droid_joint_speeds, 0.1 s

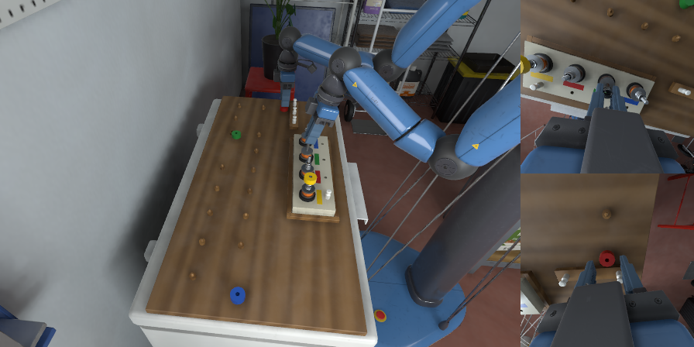R joints 17 19 83 0 -102 -24, 534 -352 66, 0 0 -100, 12 -99 0, 46. L joints -39 12 105 -10 -107 42, 452 -34 133, 23 3 -97, 13 -99 0, 16. Torso joints 775. Base. Camera 541 684 654, 5 -72 -69, -100 -10 2

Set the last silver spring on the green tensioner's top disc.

[0.00, 0.01, -0.06, 0.00, 0.06, 0.00, 0.51, 0.00, -0.03, -0.09, 0.01, 0.11, 0.02, 0.87, -0.001, 0.000, 0.000, 0.00]
